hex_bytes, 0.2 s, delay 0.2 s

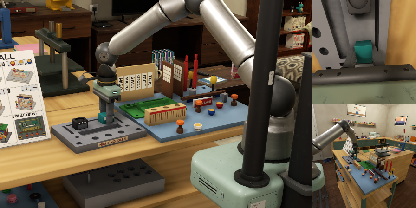R -148 661 1619, -1 100 0, -57 0 82, 35. Base. Camera 701, 1 35 94, 100 -4 0

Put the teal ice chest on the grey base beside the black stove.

8028008058037F880290F800800800
